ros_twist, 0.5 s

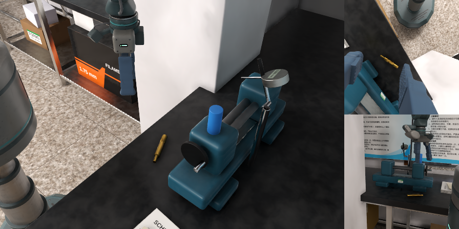R 318 -369 1108, -1 1 -100, 73 68 -1, 69. Camera -124 -877 1579, 57 46 -68, 63 -78 0

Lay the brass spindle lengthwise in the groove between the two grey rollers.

twist: {linear: {x: 0.002, y: -0.057, z: -0.094}, angular: {x: -0.04, y: -0.01, z: -0.96}}
gripper: {position: 0.062}
